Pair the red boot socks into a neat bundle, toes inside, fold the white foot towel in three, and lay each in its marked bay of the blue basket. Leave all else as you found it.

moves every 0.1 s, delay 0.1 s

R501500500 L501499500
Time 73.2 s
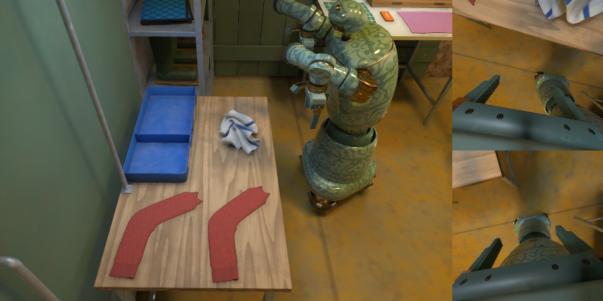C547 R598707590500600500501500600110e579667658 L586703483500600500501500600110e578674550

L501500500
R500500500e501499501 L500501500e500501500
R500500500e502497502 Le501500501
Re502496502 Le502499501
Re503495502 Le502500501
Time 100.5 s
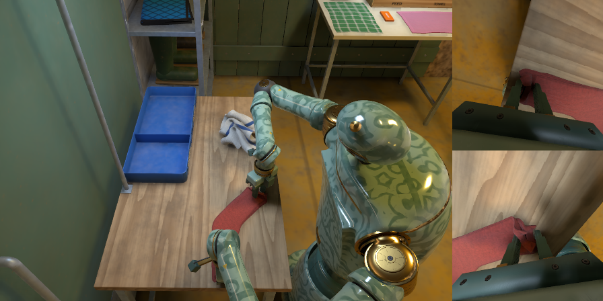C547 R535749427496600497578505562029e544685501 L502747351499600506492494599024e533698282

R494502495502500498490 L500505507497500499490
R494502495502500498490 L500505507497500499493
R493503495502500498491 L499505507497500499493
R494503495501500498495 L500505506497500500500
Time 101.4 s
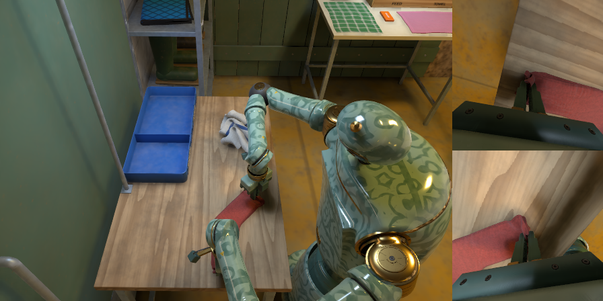C547 R531749424500600500578500562005e539685496 L502747356499600500491500600007e528696288

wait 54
R497498498500499500500 L501504501503500499500
R493491495501498499500 L500503501508500500500
R489482491502496498500 L500501500514500501500
R486475488502494498500 L501500500519500502500
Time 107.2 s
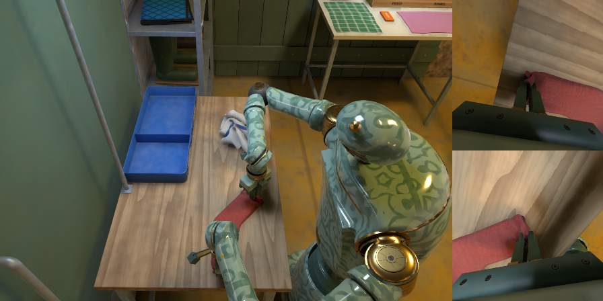C547 R530748424500600500578500563005e538684495 L502747356500600503491497600007e530697286

R481476484504492496500 L501499500521500502500
R478481480507490494500 L500498500521500503500
R477488474509488492500 L500498500518500503500
R479495470511486491500 L500498499514500502500
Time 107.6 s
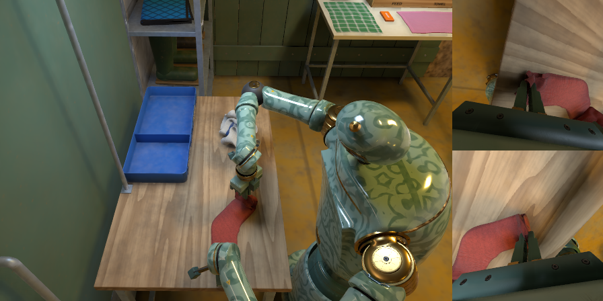C547 R523738418505600505571493570005e530676484 L502747356498595530492470595006e540704276

R482505467512486492500 L500499500509500501500
R485512466512486492500
R489517471510490494500 L501500500
R491518478507494496500e496510457
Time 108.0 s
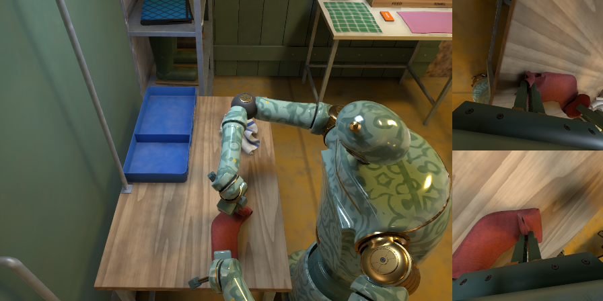C547 R513738403517595526551469580005e521671457 L502746356496588547492453588006e546707272

R494515486505496498500
R497511492503497499510
R499505496501499499509
R500501499500500500500
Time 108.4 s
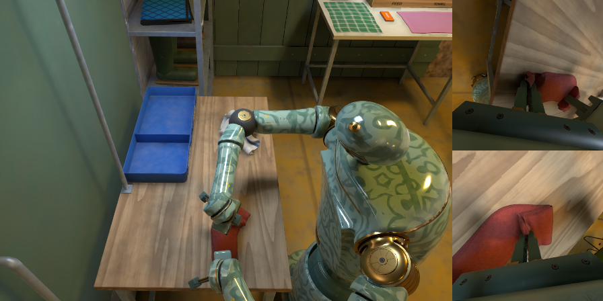C547 R509745396519591536543460581007e519674443 L502746356496588547492453588006e546707272

hold
R500500500500500500514
R500500500
hold
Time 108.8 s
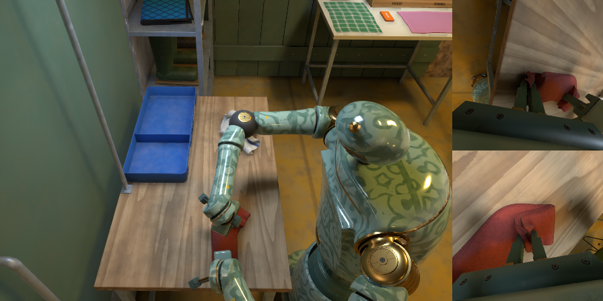C547 R509745396519591536543459581027e519674442 L502746356496588547492453588006e546707271

hold
hold
R499497496
R497492493499501501500
R497485493497503502500
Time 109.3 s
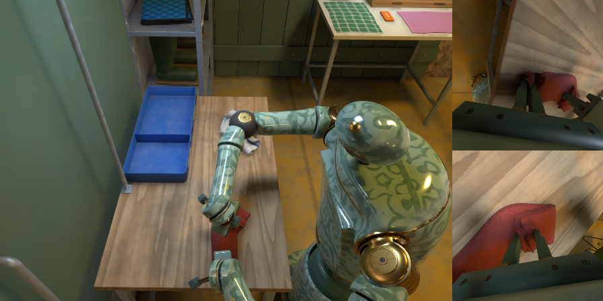C547 R509744395519591536543459581028e519674442 L502746356496588547492453588006e546707271

R499479498493506504500
R503474509489510507500 L500499501
R507473520486512510504 L500498502498500500500
R509476534486509509500 L501495504495501500500
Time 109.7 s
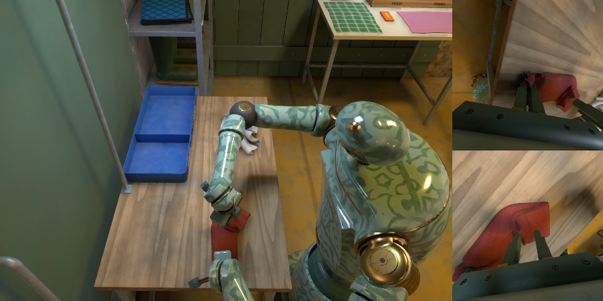C547 R509735396515596522555474579029e520670449 L502746356496589546492453588006e546707272

R510482544489503506504e517501568 L501493506492502499500
R509487552491499505500 L500491507489502499500
R509490557493496505504 L500489508487502499500
R510490559494495504500 L500488508487502499500
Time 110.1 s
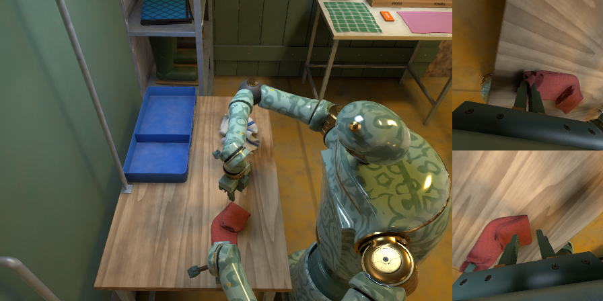C547 R513728412506600506560492579036e528669479 L502743358497593537494463593006e540703276

R510490558494495504504 L500488508487502499500
R509491557493494504500 L500489508486502499500
R509491557493494504504 L500489508486502499500
R509491557494495504500 L500489507487502499500
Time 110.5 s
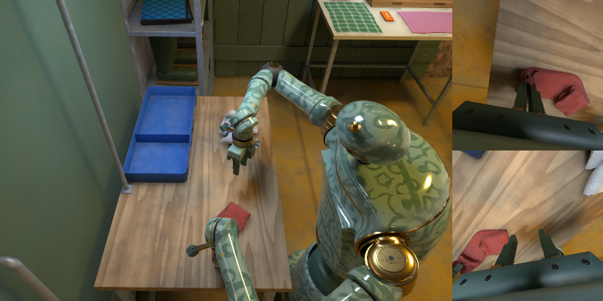C547 R518723440497600494553507584047e549669505 L502738362499599515497485599006e529695286

R509491554494495503500 L499489506488502500500
R507493542496496502500 L500491506490502500500
R505495529497497502500 L500494504493501499500e492491515
R502497515 L500497501
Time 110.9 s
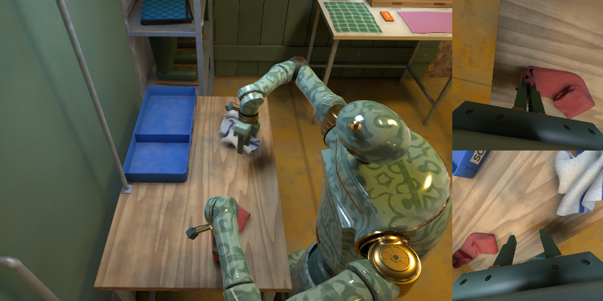C547 R521720460492599485547517587048e574672519 L502734365500600498500502600006e523686296

R501499505500500500503 L500499500499500500500
hold
hold
hold
hold
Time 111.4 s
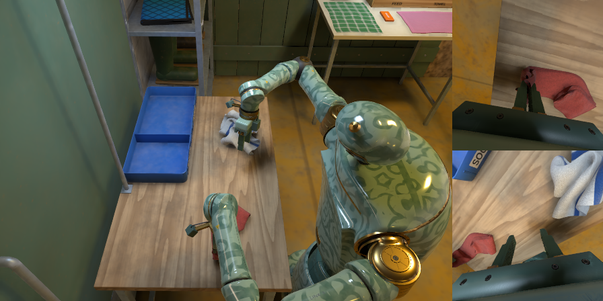C547 R522719463492598485547517587051e579672521 L501734365500600496500504600006e522685298

L501496507497503500500
L500493517494506501500
L498489529489509501500
L499487537485513501500
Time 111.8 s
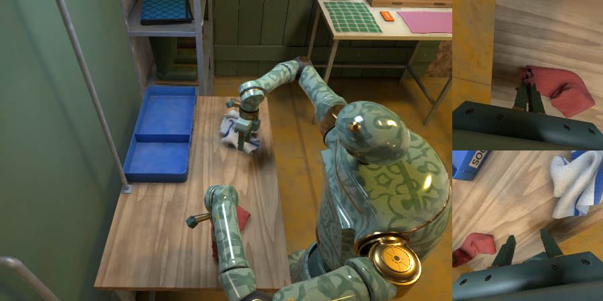C547 R522719463492598485547517587051e579672521 L501732370499600490506510599006e520682303

L503490541483515503500
L507497541482516504500e499485569
L511505540482516505500e506494568
L513511538483515506500e512498564
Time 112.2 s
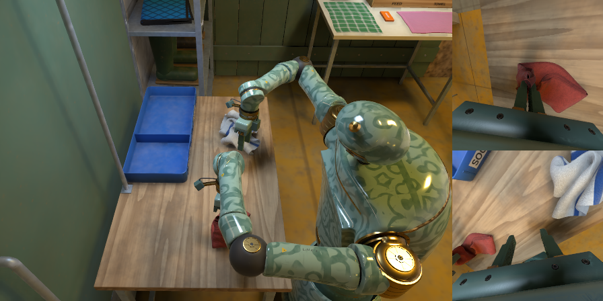C547 R522719463492599485547517587051e579672521 L503729387490593466526536590006e517673331

L514514533486513506500e514504555
L512516526489509505500e514510544
L510518520492506504500e514513535
L510517516493504503500e513518527
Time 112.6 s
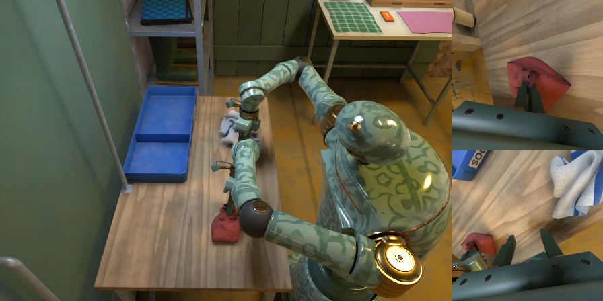C547 R522719463492598485547517587051e579673521 L509736401476583450537555575006e524674355

L510512510494502502500e510531516
L506509507497502502507e507541506
L501506504e504528500
Le501510499
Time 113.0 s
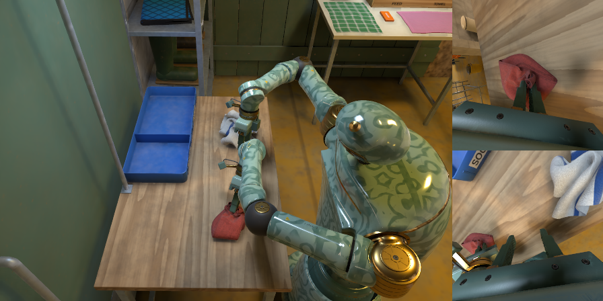C547 R522719463492598485547517587051e579672521 L512741405471579446537561570013e528687363

hold
L501499500500501500513
hold
hold
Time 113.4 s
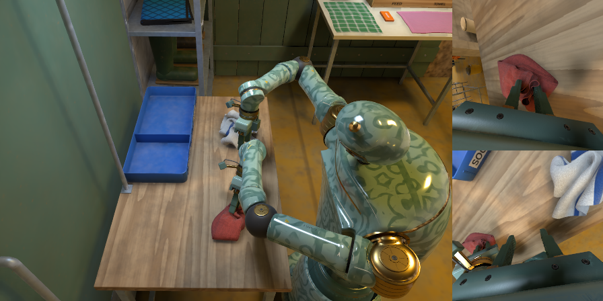C547 R522719463492598485547517587051e579672521 L512742405471579446538561569026e529689363

L502499503503499499500
L504499508506499497500
L506499512511500494500e498507493
L507499515515500492500e496508488
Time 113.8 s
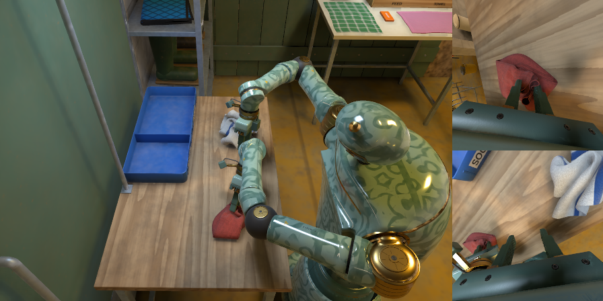C547 R522719463492598485547517587051e579672521 L513741408474583451539556573026e529690363

L508498516517500491500e495507487
L508495515516500492500e495504487
L506485510512500494500e492488488
L503474505509501496504e490475488
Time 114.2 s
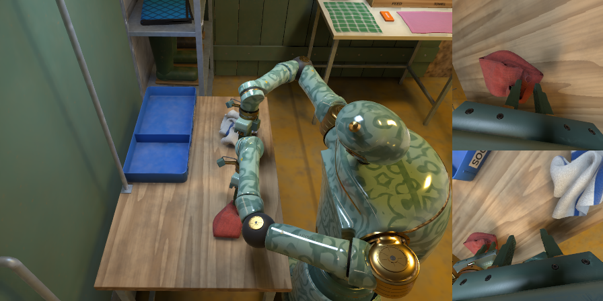C547 R522719463492598485547517587051e579672521 L516739414485595472545532584026e527692358

L497467495507504496500e488469481
L492463485507508495507e487472471
L488464475510514492500
L485469469513517490504
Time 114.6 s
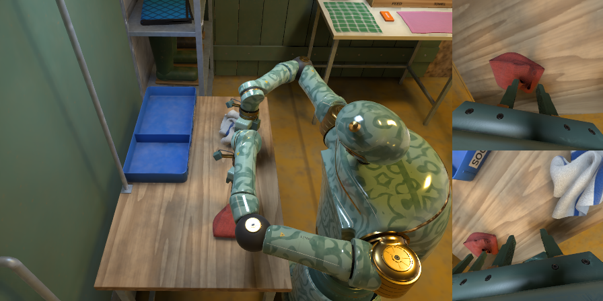C547 R522719463492598485547517587051e579673521 L514725410490598484554519582037e521681350

L486477472511515491500
L491486481507511494500
L496493491503505497500
L499498497501501499500
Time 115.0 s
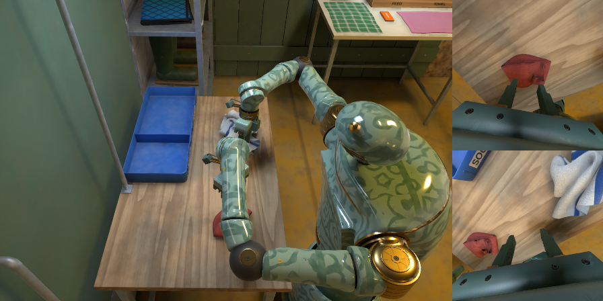C547 R522719463492598485547517587051e579673521 L509717401499600499570501571041e518682333

hold
hold
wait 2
B500499500
B500496500
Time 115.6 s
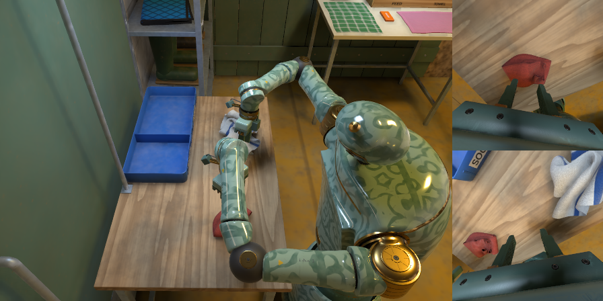C547 R522719463492598485547517587051e579673521 L508716400500600500571500571041e518683332

B499491500
B499486500
L501499501 B498481500
B498476500
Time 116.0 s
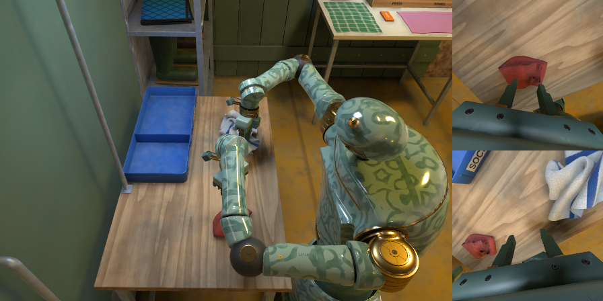C547 R522719467492598485547517587051e579672524 L509716405500600500571500571041e518683335

B498472500
B498469500
B497465500
B497461500
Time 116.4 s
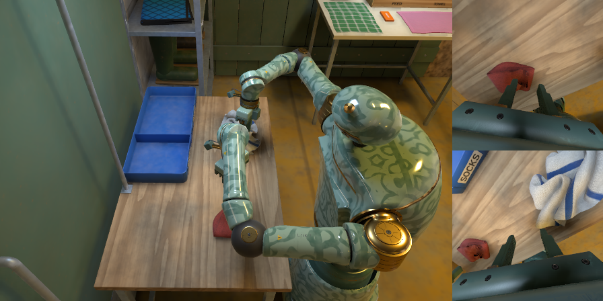C547 R523719480492598485547517587051e580672536 L510716417500600500571500571041e519682347

B496457500
B496454500
B496451500
B496449500
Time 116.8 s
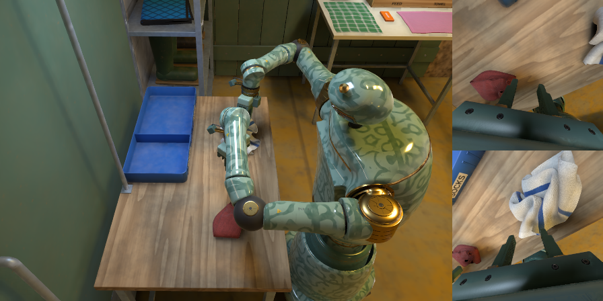C547 R525719496492598485547517587051e582673554 L512716433500600500571500571041e521682365

B496447500
B496445500
B495444500
B495442500
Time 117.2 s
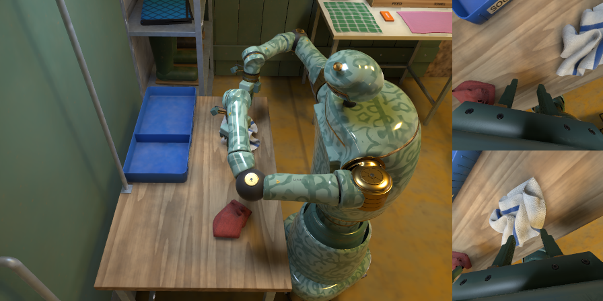C547 R527719519492598485547517587051e585672577 L514716456500600500571500571041e523682388

B495443500
B495442500
B496443501
B496443501
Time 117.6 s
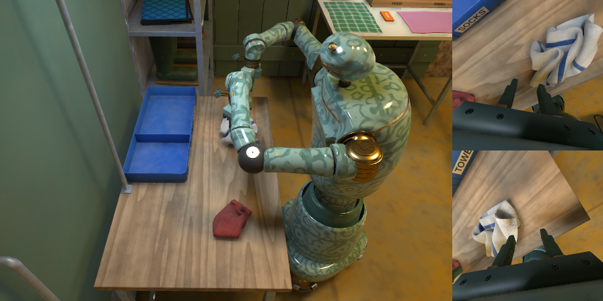C547 R530719547492598485547517587051e587673602 L517716485500600500571500571041e526682413

B495445500
B495447500
B496449500
B496450500
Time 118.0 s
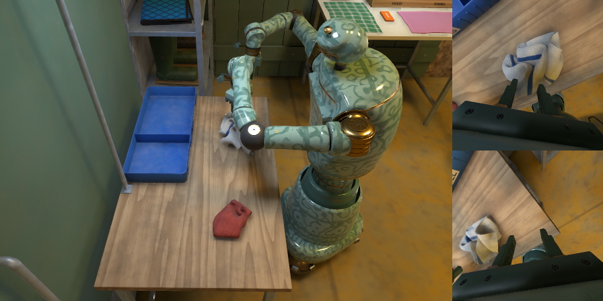C547 R533719571492598485547517587051e589673626 L520716508500600500570500571041e528682437

B496453500
B497457500
B497459500
B497463500
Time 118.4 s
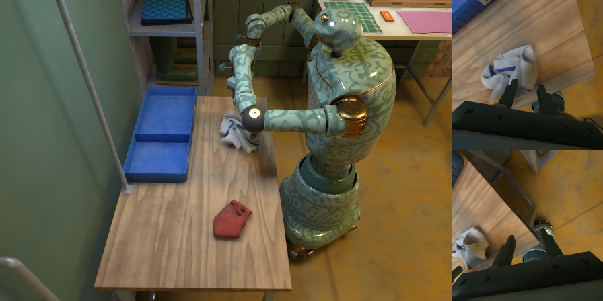C547 R535719589492598485547517587051e591673647 L521716526500600500570500571041e530682457

B497467500
B498471500
B498475500
B498480500
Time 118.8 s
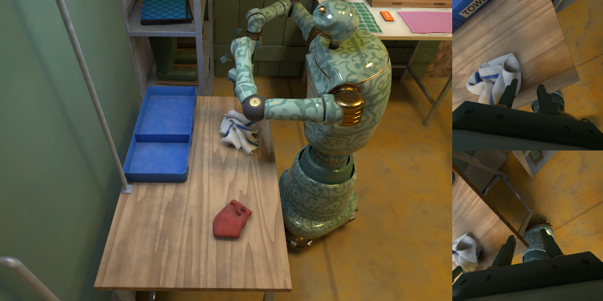C547 R536719605492598485547517587051e593673661 L523716542500600500570500571041e532682472

B499485500
B499490500
B499494500
hold
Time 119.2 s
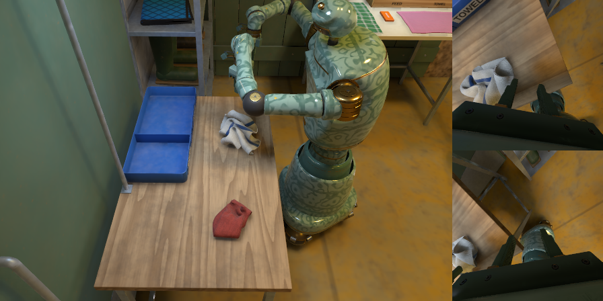C547 R537719611492598485547517587051e594672668 L523716548500600500570500571041e533682479

hold
hold
hold
hold
R499500495498502498500 L501500495500507500500
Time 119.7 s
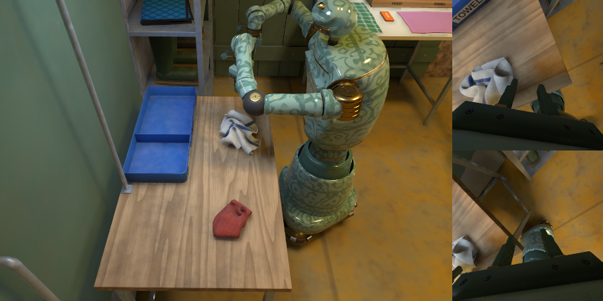C547 R537719611492598485547517587051e594673669 L524716548500600500570500571041e533682480

R497501489496505495500 L502500489500515500500
R495503481492508491500 L502500481500526500500e499500481
R494504474489511488500 L502500475500536500500e500498474
R492504470488514486500 L503501470500542500500e501499470
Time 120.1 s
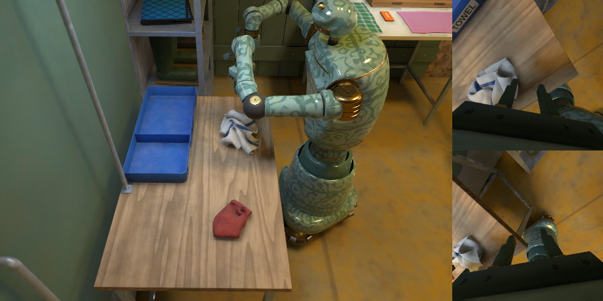C547 R536720608496598481552519583051e589673668 L524716545500600500581500559041e532683475

R492504468487514485497 L504501468500544499500e502501469
R492505468486514485500 L504501468500546499500e503501469
R491505468486515485500 L503500468500546500500e505500469
R491504468486515485500 L504500468500546500500e507500469
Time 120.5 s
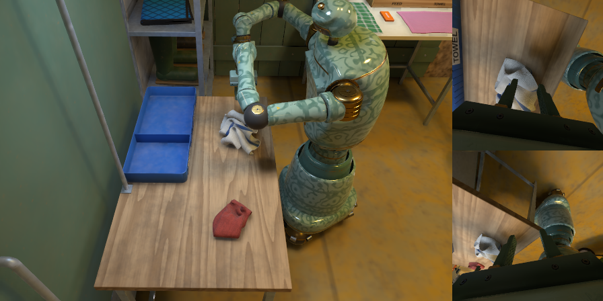C547 R531722593512590459573520565048e579675664 L525717530500600501600500492041e533684462

R492505468486513485500 L504501468500545500500e508500470
R492506469487510486500 L504503469500545500500e509502470
R491506468488508488500 L504505468500546500503e511505470
R491507468488504490500 L503507468501546500500e514511471
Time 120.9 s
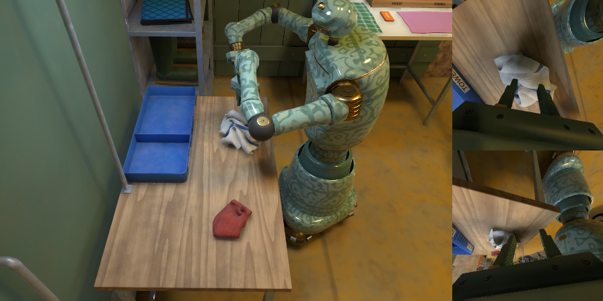C547 R527725580521576439588513546048e571680659 L526718517500600501572501430041e536685448

R492508468488500490500 L504509469502545500500e516513471
R492508468488498491500 L504510469502546499500e518513471
R491508469489498492500 L503510469502545499504e519512473
R491508468489498491500 L504510468502546500500e521511472
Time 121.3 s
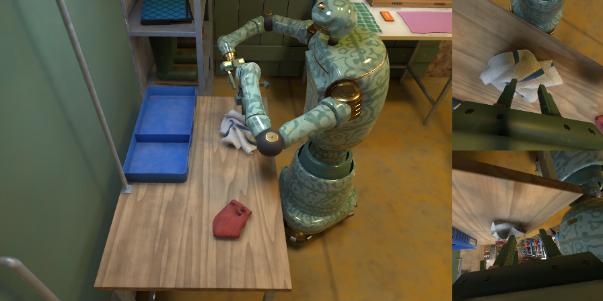C547 R522729566530561426590507542048e562688652 L527722503501600503512503401044e543690435

R492509469489498491500 L504510469502545500500e521512475
R492508470489498492500 L503510470502544500500e521509477
R492507472490499493500 L503509472502541500500e520508480
R494505479493500494500 L503506479502531500500e515504485
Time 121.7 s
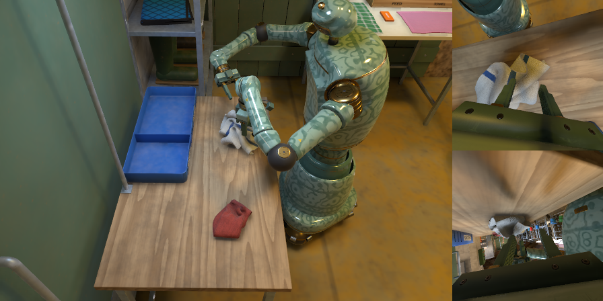C547 R519732554538545419590502544048e554696640 L528725491504600504454505411048e552695424

R496503486496500496500 L502504486501520500503e509500490
R499502494498500498500 L501501494500510500500
L501500498
hold
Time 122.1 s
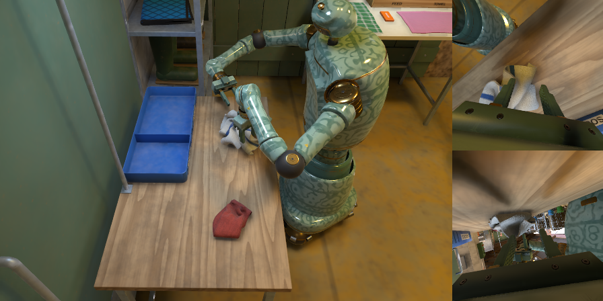C547 R516735545542534416589500545048e550701633 L529728483505600505422507437051e556696419

R500499500 L501500500500500500500
hold
hold
hold
R502502496 L501506500
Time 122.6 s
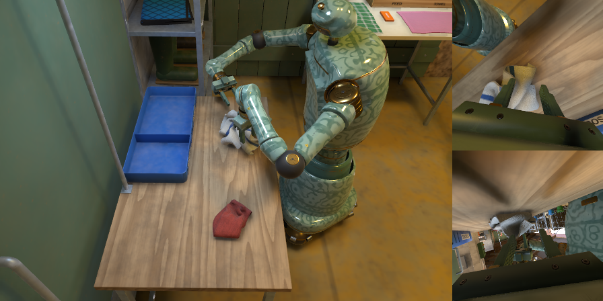C547 R516735545542534416589500545048e550701633 L529728482505600504422507438051e557696419

R504506491 L502513499
R506509486 L503521498
R507510483 L503525497
R509508481 L503524498
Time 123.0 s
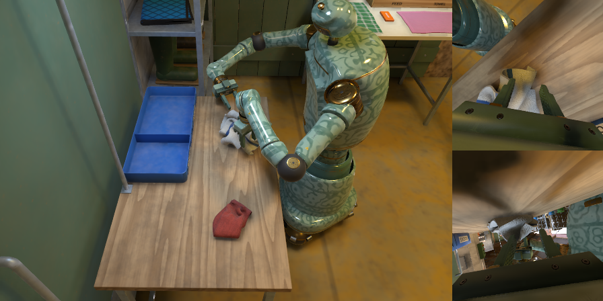C547 R517737542542534416589500545048e550703632 L529734482506600504422507437051e558700418

R510505480 L502521499
R511504480 L501519500
R511503481 L500518500
R509502485 L500514500
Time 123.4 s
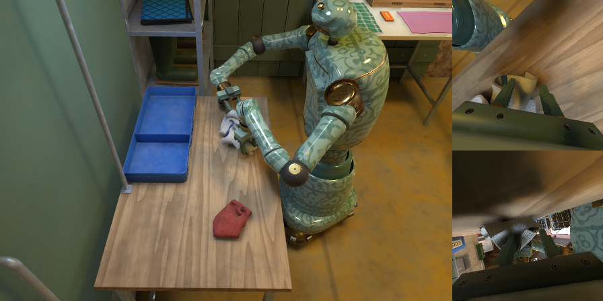C547 R521740532542534416589500545048e549706628 L530745481506600504422507437051e562707419

R506502489499500500488 L501510500500500500487
R504501494 L503505502499500501500
R501500498500500500490 L506503504499500501483
R500499500500500501490 L508503506499500501500
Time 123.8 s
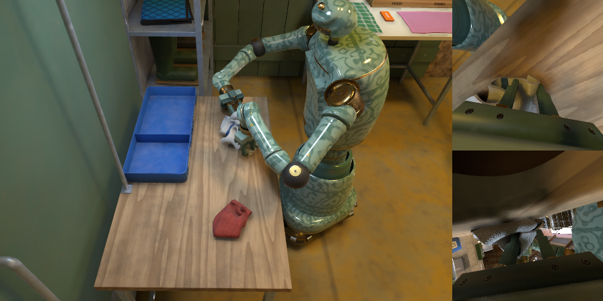C547 R524741528542534416589500545026e549708626 L530748482505600504422506437027e563710419

R500500500500500500490 L507503505498500502490
R500500500500500500490 L507503505498500502490
R500500500500500500492 L506503505498500501492
R500499500500500500492 L507503505499500501493
